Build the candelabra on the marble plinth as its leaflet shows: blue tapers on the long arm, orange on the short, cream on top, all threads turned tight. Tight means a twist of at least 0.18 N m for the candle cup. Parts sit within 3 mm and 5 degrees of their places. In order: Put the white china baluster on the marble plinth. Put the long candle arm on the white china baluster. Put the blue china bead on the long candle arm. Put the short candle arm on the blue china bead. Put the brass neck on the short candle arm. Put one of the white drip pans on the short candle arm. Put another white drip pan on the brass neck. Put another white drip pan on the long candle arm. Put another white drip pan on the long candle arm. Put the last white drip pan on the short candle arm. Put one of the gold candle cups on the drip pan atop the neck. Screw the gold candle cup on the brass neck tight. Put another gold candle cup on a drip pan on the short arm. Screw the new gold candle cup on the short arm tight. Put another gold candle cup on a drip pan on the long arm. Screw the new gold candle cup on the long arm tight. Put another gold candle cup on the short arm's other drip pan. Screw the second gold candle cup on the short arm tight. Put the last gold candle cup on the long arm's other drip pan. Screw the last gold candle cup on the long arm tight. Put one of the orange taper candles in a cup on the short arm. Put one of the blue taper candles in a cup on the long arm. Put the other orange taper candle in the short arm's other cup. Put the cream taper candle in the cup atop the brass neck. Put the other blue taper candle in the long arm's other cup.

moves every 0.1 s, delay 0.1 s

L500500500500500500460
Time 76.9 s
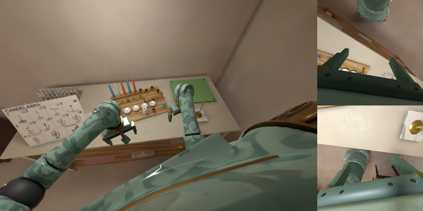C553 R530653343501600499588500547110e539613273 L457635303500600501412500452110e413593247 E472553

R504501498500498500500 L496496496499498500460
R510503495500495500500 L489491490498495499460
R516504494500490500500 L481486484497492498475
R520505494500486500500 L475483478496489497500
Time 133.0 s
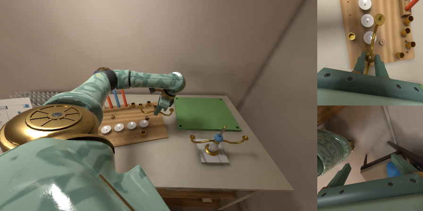C541 R611658191500600499597500475110e545618168 L500610362459591509522500598025e451554350 E550541

L530480475500519500500e525485505
L529482476500519500500e526482504
L529483477499519500500e528482502
L529483478500518500500e529483500
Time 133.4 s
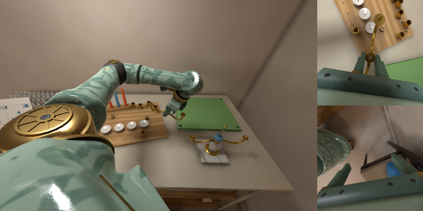C541 R611658191500600499597500475110e545618168 L513602352463590521549500587025e462547352 E550541

L529484479500518500500e529482499
L529485479500519500500e528485498
L530485480500519500500e529490496
L530486479499519500500e528489495
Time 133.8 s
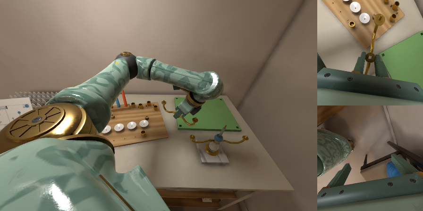C541 R611658191500600499597500475110e545618168 L526596343470590531571500570025e475541351 E550541

L531486479499519500500e529487493
L533486479500518499500
L535485478500518499500
L537486477500519500500
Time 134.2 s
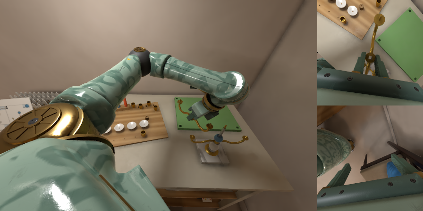C541 R611658191500600499597500475110e545618168 L540590334479590538588500548025e488536348 E550541

L540487477500519500500e533492485
L542487476500519499500
L544487476500518499500
L545489477500517499500
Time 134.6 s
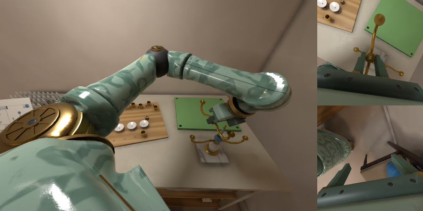C541 R611658191500600499597500475110e545618168 L556585325489590542597501524025e499534342 E550541

L542493481500515499500
L535498486500512499500
L524504493500509499500
L513509500500506499500e505512496
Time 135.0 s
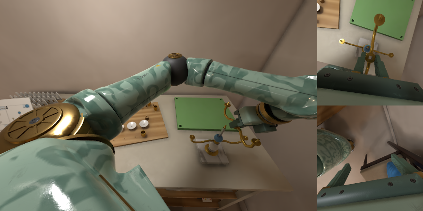C541 R611658191500600499597500475110e544618168 L574584318498590543600501502025e513539333 E550541

L505507502500503499500e500506500
Le499502501
hold
hold
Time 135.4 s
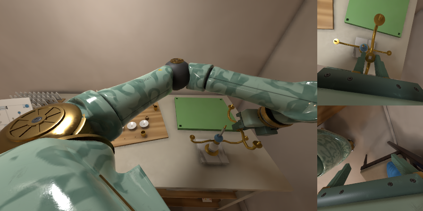C541 R611658191500600499597500475110e545618168 L575586318500590543600500500025e514540332 E550541

L493500508
L487502516
L485503517
L488504514500501500500
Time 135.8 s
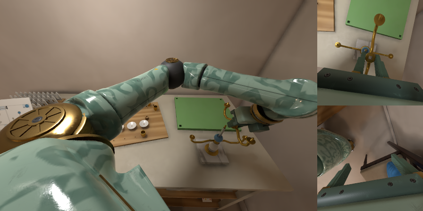C541 R611658191500600499597500475110e545618168 L571587323500590543600500500025e509541336 E550541

L493505508
L496505504
hold
hold
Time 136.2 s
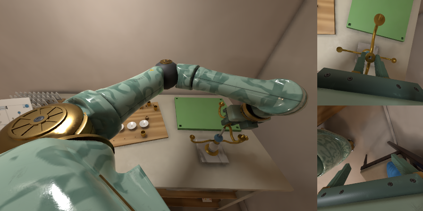C541 R611658191500600499597500475110e545618168 L569589326501590543600500499025e506543338 E550541

hold
L500501499
L500503499
L500506499
L500507499
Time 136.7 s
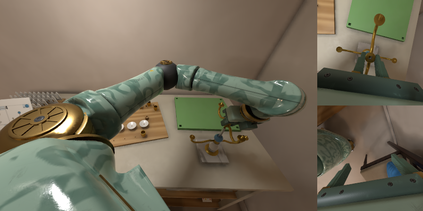C541 R611658191500600499597500475110e545618168 L569590326501590543600500499025e506544338 E550541

L500505500
hold
hold
hold
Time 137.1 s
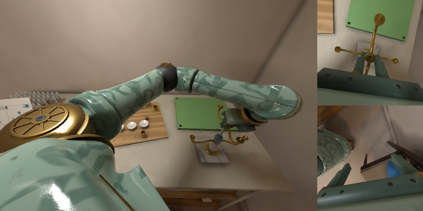C541 R611658191500600499597500475110e545618168 L569592326501590543600500499025e506546338 E550541

L499506499
L499515499
L500522500
L500526499
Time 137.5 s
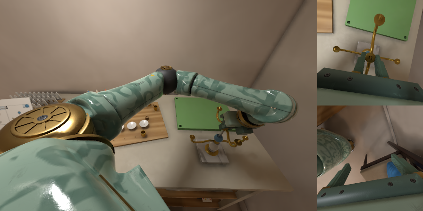C541 R611658191500600499597500475110e545618168 L569598326500590543600500499025e506550338 E550541

L500525499
L500521499
L500515499e498516498
L500511499
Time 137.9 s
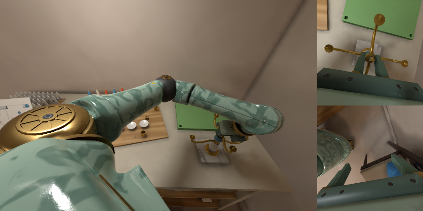C541 R611658191500600499597500475110e545618168 L569608326501590543600500499025e506558336 E550541

hold
hold
hold
L500501499499500500519
hold
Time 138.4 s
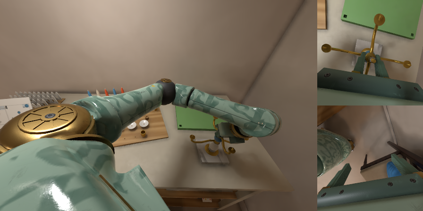C541 R611657191500600499597500475110e545618168 L569609326501590543600500499030e505559336 E550541

hold
hold
L499494500
L499483498
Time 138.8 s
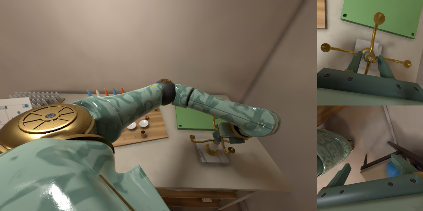C541 R611657191500600499597500475110e545618168 L569609325501591542600500499044e505559336 E550541

L498471496
L496462493
L491456493
L484452496
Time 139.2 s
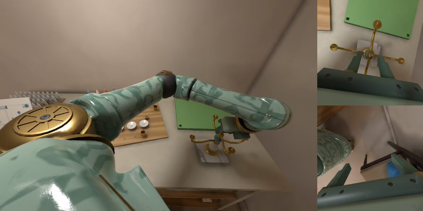C541 R611657191500600499597500475110e545618168 L568595323501590543600499499044e506546338 E550541

L475455503
L465462510500498501500
L456473516500494501500e464473516
L451483520500488501500e459480516
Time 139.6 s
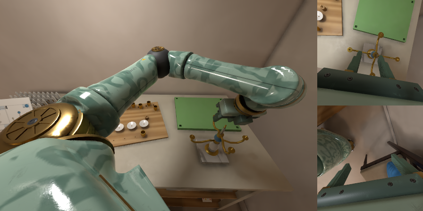C541 R611658191500600500597500475110e545618168 L556578326501590543600499500044e494531344 E550541

L448492521500484501500
L447499520499482501500
L447504519499481501500
L449507518500480501500
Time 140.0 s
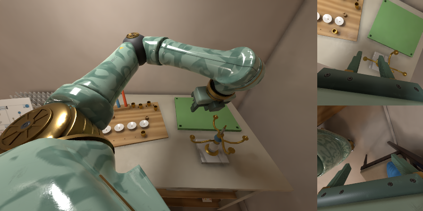C541 R611658191500600500597500475110e545618168 L534576334491591541597499523044e475526350 E550541

L451509516500480501500
L453510513500480501500
L455511511500481501500
L457512510500481501500e463509500
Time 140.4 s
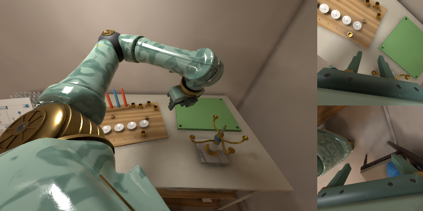C541 R611658191500600500597500475110e545618168 L516579340481591538588499547044e461526351 E550541

L459513509500480501500
L460513508500480501500
L461512506500481501500
L462512505500481501500
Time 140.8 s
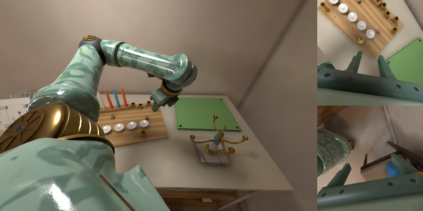C541 R611658191500600500597500475110e545618168 L496585344470591529569499573044e442531349 E550541

L463513504500481501500
L464513503500481500500
L465513502500481500500
L465513502500481501500
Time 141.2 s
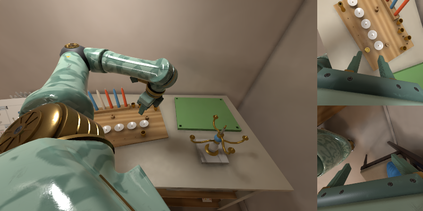C541 R611658191500600500597500475110e545618168 L482590346464591521549500587044e431535346 E550541

L465513501500482501500
L464513500500482501500
L464514499501481500500
L464515498501481500500
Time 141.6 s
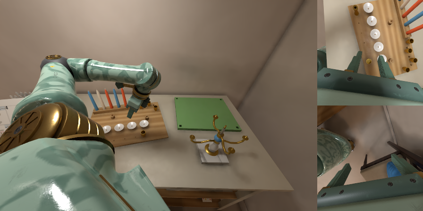C541 R611658191500600500597500475110e545618168 L467596346459591509522500597044e417541338 E550541

L463515497500481501500
L462515497500482501500e473507474
L461516496500482500500
L459517494500481500500
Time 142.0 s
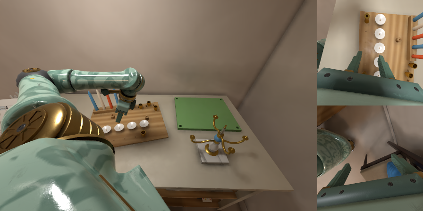C541 R611658191500600500597500475110e545618168 L448604345458591496490500600044e401547323 E550541

L457518492500481500500
L455519491500482501500
L455519489500482501500
L455519487501483500500
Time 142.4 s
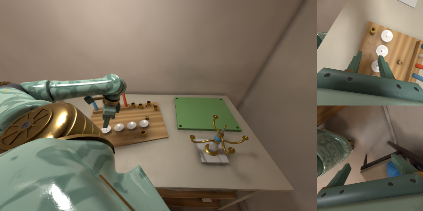C541 R611658191500600500597500475110e545618168 L429612341461591484463500593044e391551307 E550541

L459517487501485500500e486513460
L465515487500487500500e492513468
L473513489500490500500e495510475
L481510491500493501500
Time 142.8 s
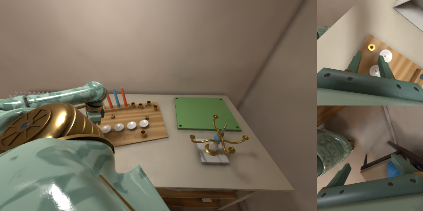C541 R611657191500600500597500475110e545618168 L414619336465591477445501583044e387555295 E550541

L488506494500496501500
hold
L499500500
hold
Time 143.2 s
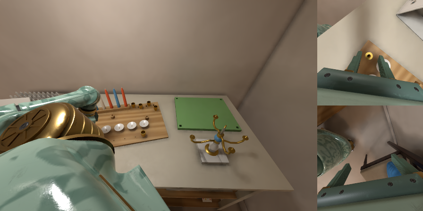C541 R611658191500600499597500475110e545618168 L408622334466591474439500579044e386557290 E550541

hold
L500509500500499500500e500499502
L499518499e501500504
L499523500e501505502
L499524500e503512501
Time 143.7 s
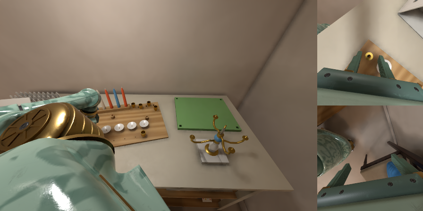C541 R611658191500600500597500475110e545618168 L408627333467590474438500579044e387557291 E550541

L500522500501500500500e503513499
L500517499e503513498
L500509500e501506498
L500502500e500501499
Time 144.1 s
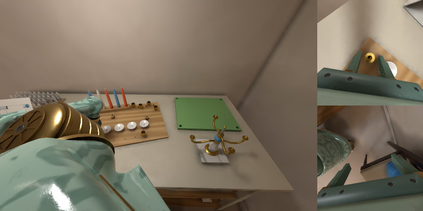C541 R611658191500600499597500475110e545618168 L408636333466591474438500579044e388562291 E550541

hold
hold
L500499500500500500475
hold
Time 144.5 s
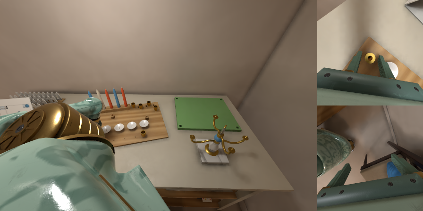C541 R611658191500600500597500475110e545618168 L408636334467591474438500579044e388562291 E550541

hold
hold
L500498500
L500490500
L503481500
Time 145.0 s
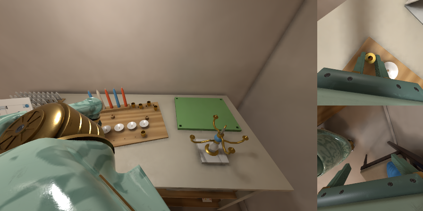C541 R611658191500600499597500475110e545618168 L408636334467591474438500579025e388562291 E550541

L515478501500498500500e499485511
L530480503500495500500e503485523
L542483504499492500500e508485535
L548484504499490500500e512483541
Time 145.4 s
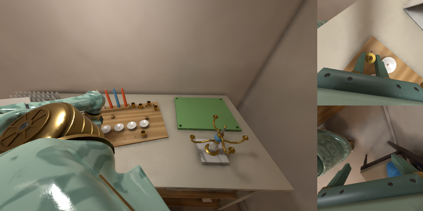C541 R611658191500600499597500475110e545618168 L414628334467591474436499577025e388556296 E550541

L551485503499488500500e516485542
L552485503500487500500e520486542
L552485503500486500500e522489539
L553485502500485499500e524491536
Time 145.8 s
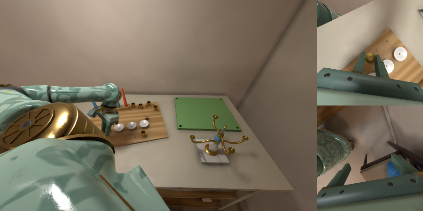C541 R611658191500600499597500475110e545618168 L438620336473591468422499563025e397548318 E550541

L553485502500484499500e526493533
L552485502500483499500e527493531
L552485502500482499500e528493528
L553485502500482500500
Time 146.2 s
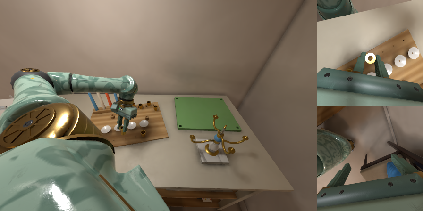C541 R611658191500600499597500475110e545618168 L461614337482591462410499543025e409545331 E550541

L553485502500482500500
L552485501500481499500
L551485501500481499500
L551484501500481499500
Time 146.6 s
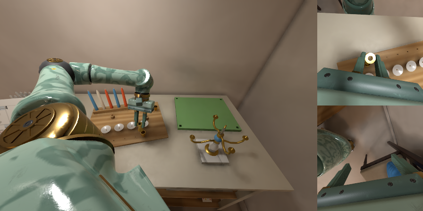C541 R611658191500600499597500475110e545618168 L483608338492591458401499517025e422541341 E550541

L551484501500481499500
L552483502501482499500e531489514
L553483501501482500500e534487513
L553483501500483500500e534487511
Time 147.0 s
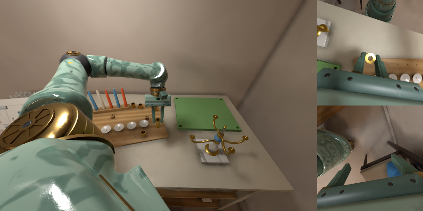C541 R611658191500600499597500475110e545618168 L503602338502591458400500494025e432539346 E550541

L552483501500484499500e535488509
L552482501501484499500
L552482500501485499500
L552481500500486499500
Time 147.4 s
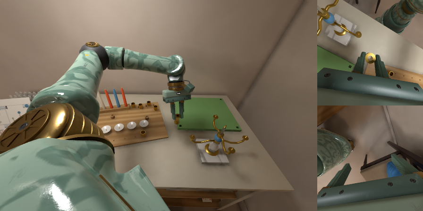C541 R611658191500600499597500475110e545618168 L528594338513591460405499467025e452532351 E550541

L552481500500487499500
L551482499501488499500
L550482498501490499500
L547481498501493499500
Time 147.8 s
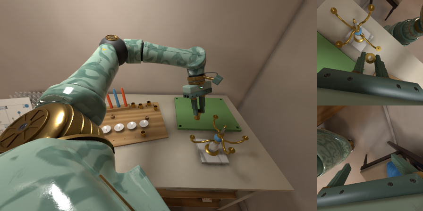C541 R611658191500600499597500475110e545618168 L547587338519591462412499453025e465528351 E550541

L541483498
L534486498
L526490498
L519493498
